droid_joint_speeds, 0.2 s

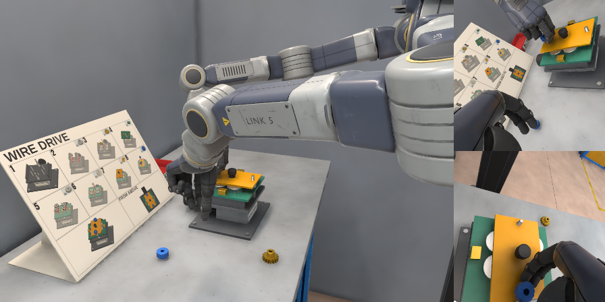R joints -4 75 -78 32 94 -93 -114, 544 -2 141, 19 -12 -97, -83 51 -23, 25, tips 15 26 124, 24 66 126, 6 66 126, -10 43 56, -22 42 50. L joints 78 80 -104 102 93 -44 -27, 452 270 171, 0 0 -100, -71 70 0, 31, tips 15 -24 125, 24 -70 125, 6 -70 125, -10 -40 66, -22 -39 59. Torso joints 681. Base. Camera 194 794 486, 34 -88 -33, -93 -36 0

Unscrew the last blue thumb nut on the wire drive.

[0.64, -0.15, -0.08, 0.96, 0.00, 0.87, 2.36, 0.69, -0.001, -0.013, 0.001, 0.000, 0.006, 0.000, 0.000, 0.006, 0.000, 0.000, 0.000, 0.000, 0.000, 0.000, 0.000, 0.01, 0.01, 0.01, 0.01, 0.02, -0.01, -0.01, 0.67, 0.000, 0.000, 0.000, 0.000, 0.000, 0.000, 0.000, 0.000, 0.000, 0.000, 0.000, 0.000, 0.000, 0.000, 0.000, -0.006, 0.000, 0.000, 0.00]
